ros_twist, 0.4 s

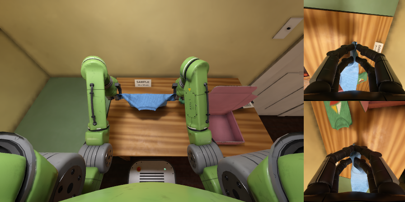R 475 -147 233, 29 -1 -96, -96 0 -29, 0, tips 18 -5 147, 18 4 147, -18 4 147, -18 -12 146. L 475 196 234, 28 0 -96, 96 0 28, 0, tips 19 10 147, 18 -6 147, -18 -7 147, -18 8 147. Base. Head 0 57. Camera 102 0 748, 54 0 -84, 0 -100 0

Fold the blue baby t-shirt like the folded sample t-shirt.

right_twist: {linear: {x: -0.095, y: -0.002, z: -0.089}, angular: {x: 0.00, y: 0.17, z: 0.00}}
right_gripper: {position: 0.000}
right_thumb: {thumb_x: 0.000, thumb_y: 0.000, thumb_z: 0.000}
right_index: {index_x: 0.000, index_y: 0.000, index_z: 0.000}
right_middle: {middle_x: 0.000, middle_y: 0.000, middle_z: 0.000}
right_ring: {ring_x: 0.000, ring_y: 0.000, ring_z: 0.000}
left_twist: {linear: {x: -0.095, y: -0.004, z: -0.090}, angular: {x: 0.00, y: 0.17, z: -0.01}}
left_gripper: {position: 0.000}
left_thumb: {thumb_x: 0.000, thumb_y: 0.000, thumb_z: 0.000}
left_index: {index_x: 0.000, index_y: 0.000, index_z: 0.000}
left_middle: {middle_x: 0.000, middle_y: 0.000, middle_z: 0.000}
left_ring: {ring_x: 0.000, ring_y: 0.000, ring_z: 0.000}
cmd_vel: {linear: {x: 0.000, y: 0.000}, angular: {z: 0.000}}
head: {pan: 0.00, tilt: 0.00}
